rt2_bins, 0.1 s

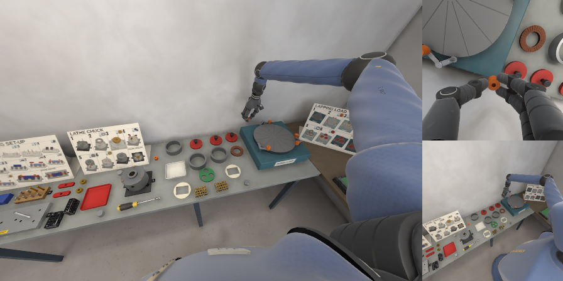R 917 -481 197, 9 2 -100, -26 96 0, 14, tips 0 -20 176, 15 17 178, -15 17 178. Base. Head -12 46. Camera 137 -25 850, 68 -14 -72, -21 -98 0

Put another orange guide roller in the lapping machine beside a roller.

0 127 109 127 128 128 125 255 128 128 128 128 128 128 128 128 128 128 128 128 128 128
